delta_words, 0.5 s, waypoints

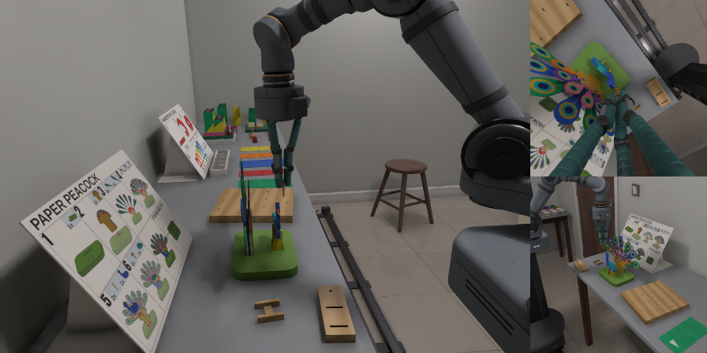R 25 260 738, 0 100 0, 100 0 6, 8. Base. Camera 476, -1 32 95, 100 4 0

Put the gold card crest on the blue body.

R left 13 down 9 away 18 tipaway 0 close 2
